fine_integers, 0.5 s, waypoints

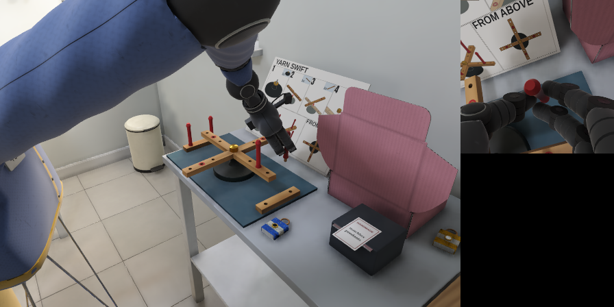R 801 33 135, 51 25 -82, 2 -96 -27, 0, tips 0 -12 175, 15 15 178, -15 5 175. Base. Camera 462 -777 617, 19 84 -50, 97 -25 -4
80131,3278,13473,-27646,716,-7602,0,0,-1221,17519,1517,1479,17799,-1517,460,17526,0,0,0

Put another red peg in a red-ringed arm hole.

78417,13610,15621,-27686,1170,-7649,0,0,-825,17376,1517,696,17497,-1517,423,17509,-35,-2,7
